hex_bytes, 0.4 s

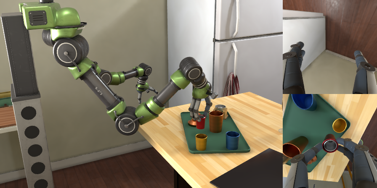R 233 541 1246, -1 100 0, -78 -1 -63, 33, tips 0 -26 145, 12 24 147, -12 25 147. L 18 758 2092, 35 88 32, -84 45 -30, 126, tips 0 75 145, 12 -74 147, -12 -74 147. Base. Camera 1588, -1 33 95, 100 4 0

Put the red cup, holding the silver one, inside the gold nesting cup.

93590785880B7F48D9DAD8008008008008008008008008008047FF7FC800800800000800800800800800800800800800800800800
